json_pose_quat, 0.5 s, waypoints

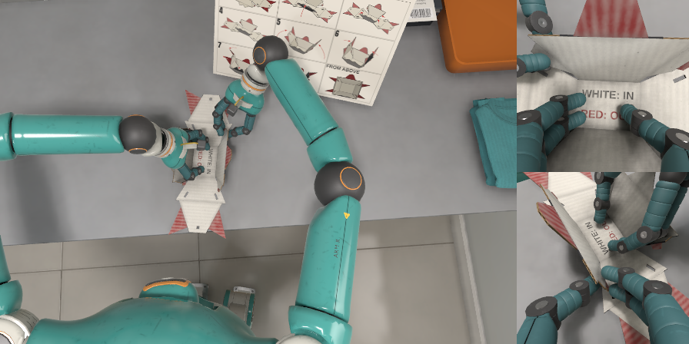R 536 -48 861, -46 40 -79, 46 87 17, 4, tips 0 -11 146, 12 6 146, -12 14 147. L 467 10 841, 7 -38 -92, -100 -2 -7, 38, tips 0 28 145, 12 -27 147, -12 -27 146. Base. Camera 242 -149 1772, 21 2 -98, 8 -100 0
{"right": {"position": [0.536, -0.048, 0.861], "rotation": [0.283, -0.204, -0.924, -0.155], "gripper": 0.004, "thumb": [0.000, -0.011, 0.146], "index": [0.012, 0.006, 0.146], "middle": [-0.012, 0.014, 0.147]}, "left": {"position": [0.467, 0.010, 0.841], "rotation": [0.110, 0.695, -0.692, 0.162], "gripper": 0.038, "thumb": [0.000, 0.028, 0.145], "index": [0.012, -0.027, 0.147], "middle": [-0.012, -0.027, 0.146]}, "base": [0.000, 0.000, 0.000]}

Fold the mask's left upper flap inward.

{"right": {"position": [0.537, -0.049, 0.861], "gripper": 0.000, "thumb": [0.000, 0.002, 0.141], "index": [0.012, -0.003, 0.142], "middle": [-0.012, 0.003, 0.143]}, "left": {"position": [0.466, 0.010, 0.830], "rotation": [0.114, 0.695, -0.692, 0.158], "thumb": [0.000, 0.028, 0.146], "index": [0.012, -0.026, 0.146], "middle": [-0.012, -0.029, 0.149]}}
